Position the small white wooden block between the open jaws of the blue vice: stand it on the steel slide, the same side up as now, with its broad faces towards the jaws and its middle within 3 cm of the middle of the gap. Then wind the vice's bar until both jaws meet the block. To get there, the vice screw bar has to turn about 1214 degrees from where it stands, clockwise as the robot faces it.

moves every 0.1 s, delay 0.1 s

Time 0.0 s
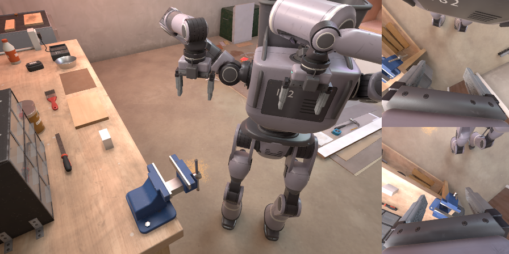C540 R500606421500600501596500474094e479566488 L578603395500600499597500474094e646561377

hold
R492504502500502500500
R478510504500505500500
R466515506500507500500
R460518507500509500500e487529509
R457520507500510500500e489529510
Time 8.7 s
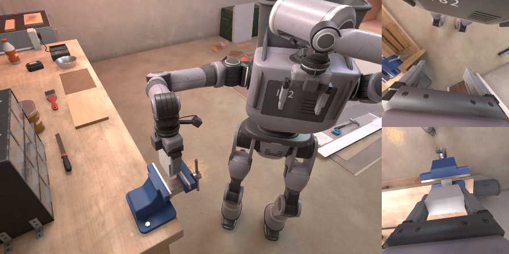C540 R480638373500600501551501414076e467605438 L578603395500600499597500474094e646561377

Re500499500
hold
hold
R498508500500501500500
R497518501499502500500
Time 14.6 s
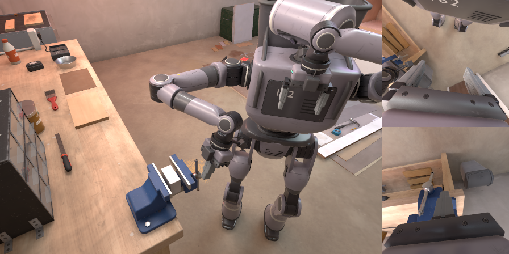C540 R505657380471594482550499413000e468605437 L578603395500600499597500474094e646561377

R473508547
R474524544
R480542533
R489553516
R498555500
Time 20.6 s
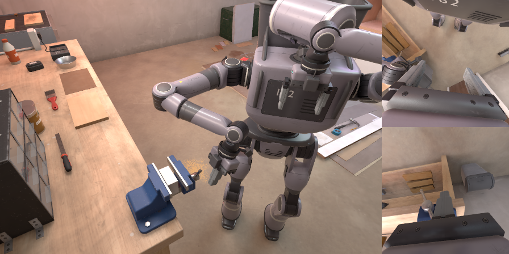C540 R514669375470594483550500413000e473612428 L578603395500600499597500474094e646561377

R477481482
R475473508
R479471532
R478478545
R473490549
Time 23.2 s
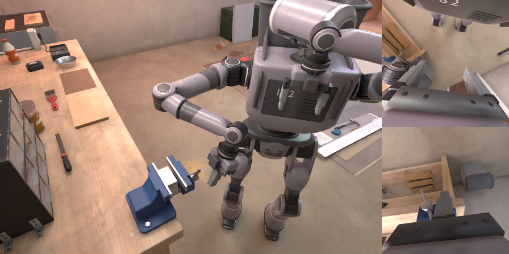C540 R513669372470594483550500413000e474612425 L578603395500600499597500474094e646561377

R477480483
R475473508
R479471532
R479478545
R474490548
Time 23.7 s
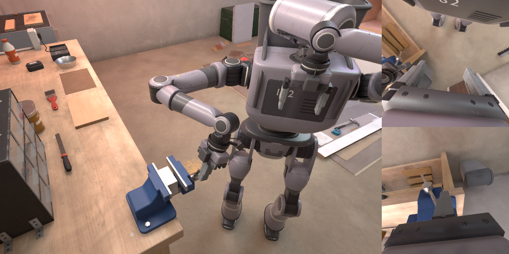C540 R502657378471594482550499414000e468607438 L578603395500600499597500474094e646561377

R471508549
R473525545
R481542532
R489553516
R499556500
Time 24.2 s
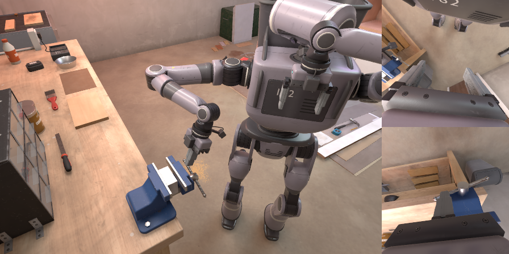C540 R492670396470594481550499413000e462611460 L578603395500600499597500474094e646561377

R507550493e503514480
R524528498e504509473
R539498503
R538474492
R526468474
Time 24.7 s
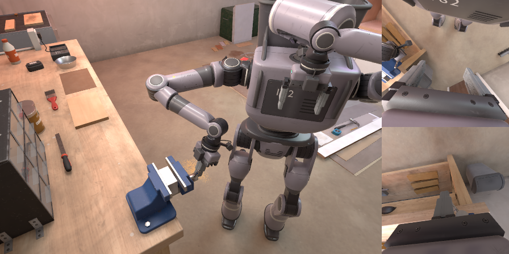C540 R503679395470594483550500413000e464615449 L578603395500600499597500474094e646561377

R519475460
R518484455
R515492456
R508494460
R492489469
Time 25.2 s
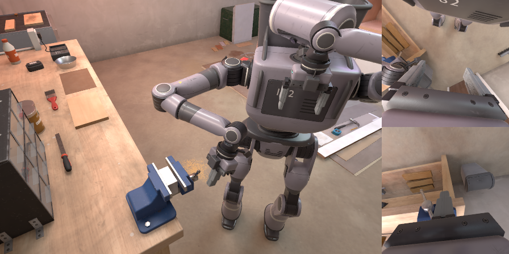C540 R512669374470594483550500413000e472613428 L578603395500600499597500474094e646561377

R477481483
R475474508
R479471532
R478477545
R473490549
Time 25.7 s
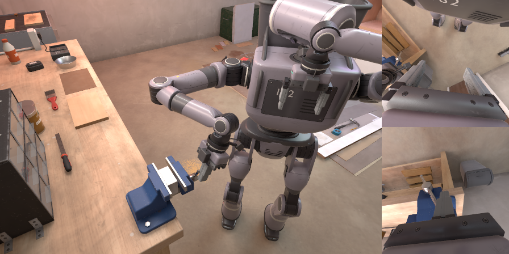C540 R502657378471594482550499414000e467608438 L578603395500600499597500474094e646561377

R471508549
R473525545
R481542532
R489553516
R499556500e501513493
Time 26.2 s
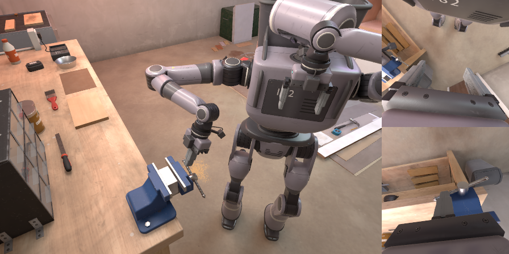C540 R492670396470594481550498414000e462611460 L578603395500600499597500474094e646561377

R507550493e503513480
R524528499e505509472
R538501506e505507473
R530490506e504502481
R512496503
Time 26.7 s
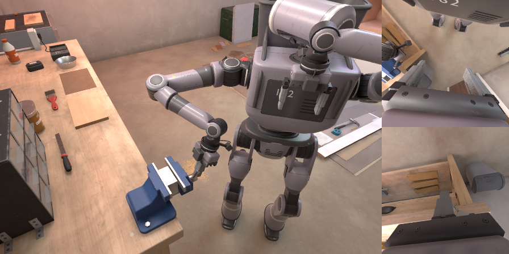C540 R502680396470594482550500413000e464615450 L578603395500600499597500474094e646561377

hold
hold
R507485486
R514471470
R519472458
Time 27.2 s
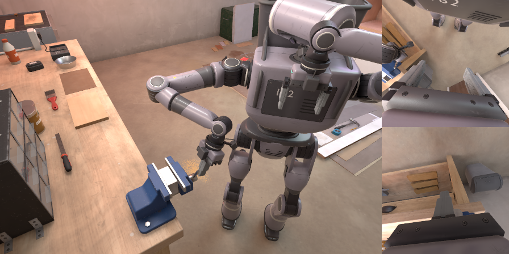C540 R506674390470594483550500413000e466614442 L578603395500600499597500474094e646561377

R519484455
R515493456
R508495460
R492489470
R477480483
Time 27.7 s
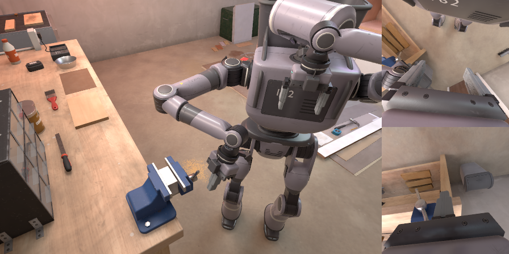C540 R512669370470594483550500413000e474613426 L578603395500600499597500474094e646561377

R474473508
R479471532
R478477545
R473489549
R471508549
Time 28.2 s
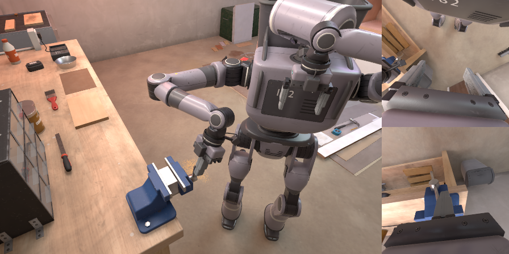C540 R500656380471594482550499414000e467608438 L578603395500600500597500474094e646561377

R473525545
R481542532
R489553516
R499557500
R507551493e503513480
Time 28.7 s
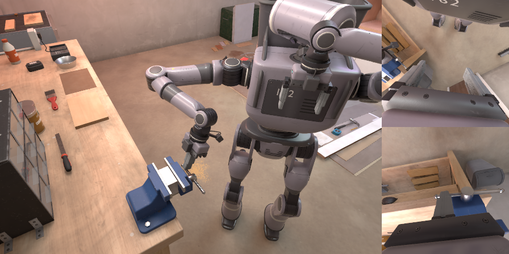C540 R491672395470593481550498413000e462611460 L578603396500600499597500474094e646561377

R524528499
R539498503
R538475492
R526468474
R519474460
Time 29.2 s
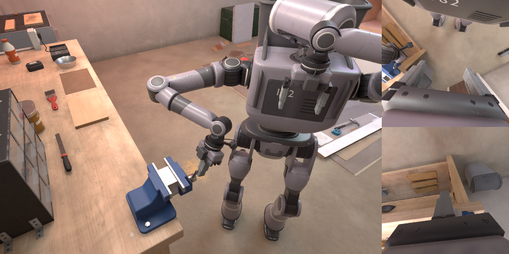C540 R506674389470594483550500413000e466615442 L578603395500600499597500474094e646561377

R519484455
R515492456
R508494460
R491489470
R477481483
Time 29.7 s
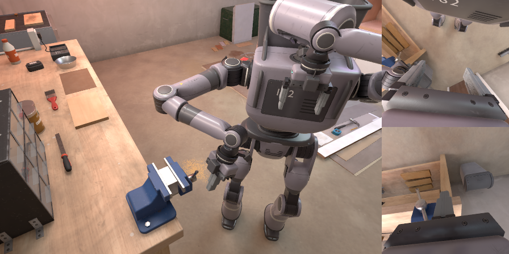C540 R511669370470594483550500413000e474614426 L578603395500600499597500474094e646561377

R474473508
R479471531
R479476543
R476485544
R476498542
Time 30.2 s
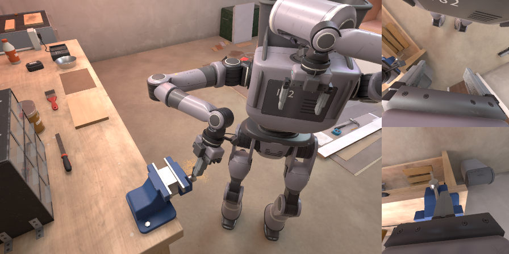C540 R499656379471594482550499414000e467608438 L578603395500600499597500474094e646561377

R479507535
R484514526
R488518519
R492519513
R494518510
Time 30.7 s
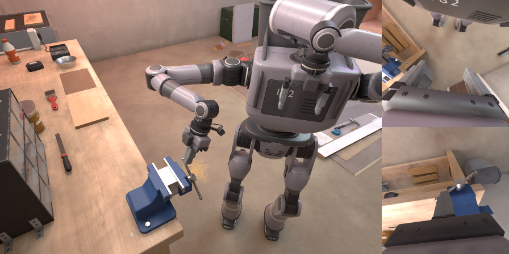C540 R491661394471594481550498414000e462609458 L578603395500600499597500474094e646561377

R496513506
hold
hold
R501500501
R504490498
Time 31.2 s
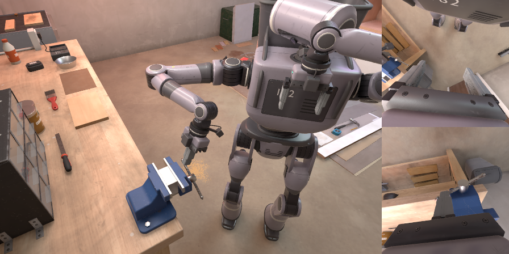C540 R491662394470593481550499414000e462610460 L578603395500600499597500474094e646561377

R508475499e501491487
R511462501501501500540e502486489
R513454504500501500540
R513453506500500500540
R512454507500500500540
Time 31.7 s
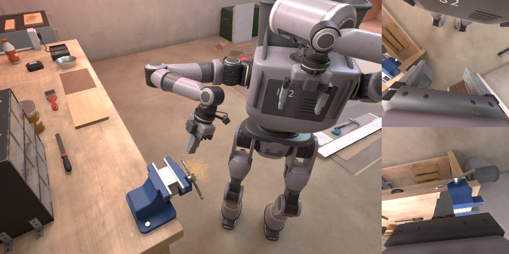C540 R496646395470594482550499413011e463605456 L578603395500600499597500474094e646561377

R510459507501500500540
R506475504501500500540
R502492501500500500527
R500500500
hold
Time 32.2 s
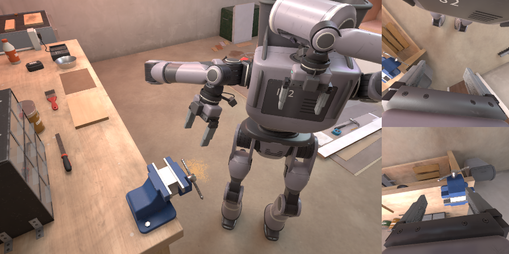C540 R499632397471594482550499413094e464600452 L578603395500600499597500474094e646561376

hold
hold
hold
hold
hold
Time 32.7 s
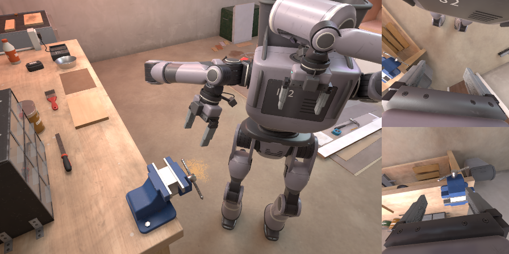C540 R499632397471594482550499413094e464600452 L578603395500600499597500474094e646561376

hold
hold
hold
hold
hold
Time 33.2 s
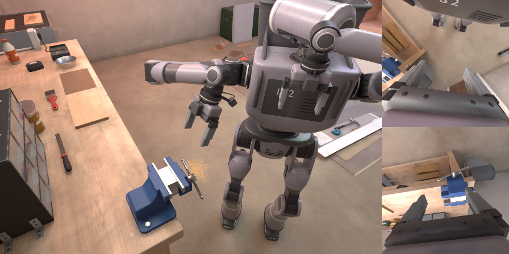C540 R499632397471594482550499413094e464600452 L578603395500600499597500474094e646561377

done
